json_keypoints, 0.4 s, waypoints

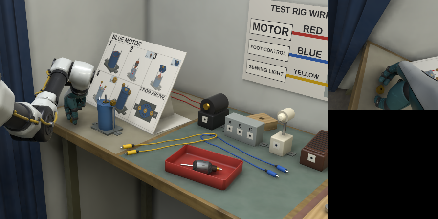R 687 -166 877, 0 0 -100, 86 51 0, 32, tips 15 23 124, 24 70 126, 6 71 125, -9 40 66, -22 39 59. Base. Camera -664 -590 1477, 92 7 -38, 8 -100 2
{"arm": {"points": [686.2, -166.0, 997.2, 664.2, -179.0, 877.1, 709.0, -152.1, 877.3], "thumb": [14.7, 23.2, 124.2], "index": [23.5, 70.4, 125.6], "middle": [6.5, 70.6, 125.3], "ring": [-9.5, 39.9, 65.9], "little": [-21.7, 39.3, 59.1]}, "base": [0.0, 0.0, 0.000]}

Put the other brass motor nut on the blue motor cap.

{"arm": {"points": [686.3, -166.1, 997.4, 671.1, -174.9, 877.3, 702.1, -156.3, 877.4], "thumb": [14.8, 31.0, 124.3], "index": [23.6, 59.6, 125.7], "middle": [6.4, 61.6, 125.4], "ring": [-9.5, 39.9, 66.0], "little": [-21.5, 39.3, 59.2]}, "base": [0.1, -0.2, 0.000]}
